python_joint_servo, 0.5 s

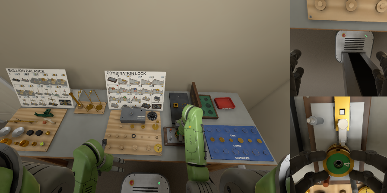R joints 3 -31 50 87 130 135 -53, 385 -210 53, 0 0 -100, -100 1 0, 35, tips 19 -26 130, 18 25 130, -18 25 130, -18 -25 130. L joints -6 -51 22 145 114 155 -150, 188 187 121, 0 0 -100, 0 -100 0, 126, tips 18 74 147, 18 -74 147, -18 -74 147, -18 74 147. Torso joints 787. Base. Camera 105 2 797, 61 1 -79, 2 -100 0
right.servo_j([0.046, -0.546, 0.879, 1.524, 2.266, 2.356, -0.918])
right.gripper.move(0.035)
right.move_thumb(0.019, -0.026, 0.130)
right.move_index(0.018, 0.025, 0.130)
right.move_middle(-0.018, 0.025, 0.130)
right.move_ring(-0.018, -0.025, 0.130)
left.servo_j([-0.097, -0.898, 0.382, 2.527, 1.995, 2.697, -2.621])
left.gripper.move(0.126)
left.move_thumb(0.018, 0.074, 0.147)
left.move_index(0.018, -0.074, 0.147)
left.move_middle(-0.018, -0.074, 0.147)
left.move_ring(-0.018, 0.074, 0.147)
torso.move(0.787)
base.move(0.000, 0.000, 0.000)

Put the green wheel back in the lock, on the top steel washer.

right.servo_j([0.042, -0.533, 0.849, 1.522, 2.289, 2.323, -0.891])
right.gripper.move(0.020)
right.move_thumb(0.019, -0.024, 0.130)
right.move_index(0.018, 0.021, 0.129)
right.move_middle(-0.018, 0.023, 0.129)
right.move_ring(-0.018, -0.021, 0.129)
